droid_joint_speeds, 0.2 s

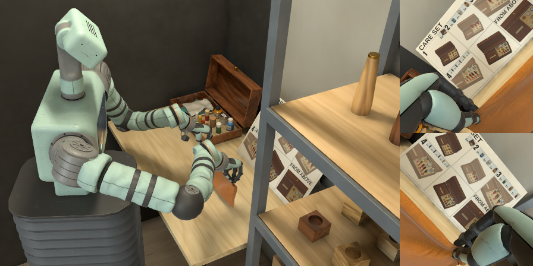R joints 72 29 -79 95 49 -71 93, 509 36 154, 12 5 -99, 91 39 13, 0, tips 12 29 104, 18 39 105, 3 37 105. L joints 13 27 -23 129 34 -121 94, 423 233 155, 13 5 -99, -91 -39 -14, 0, tips 13 -32 105, 18 -42 105, 7 -42 105. Torso joints 299. Base. Camera 313 -1149 1218, 5 81 -59, 100 -6 0

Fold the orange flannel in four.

[-0.03, 0.26, -0.08, 0.02, -0.16, 0.37, -0.10, 1.00, 0.000, 0.000, 0.000, 0.000, 0.000, 0.000, 0.000, 0.000, 0.000, 0.24, -0.15, -0.24, -0.23, -0.11, -0.08, 0.17, 1.00, 0.000, 0.000, 0.000, 0.000, 0.000, 0.000, 0.000, 0.000, 0.000, 0.006, 0.000, 0.000, 0.00]
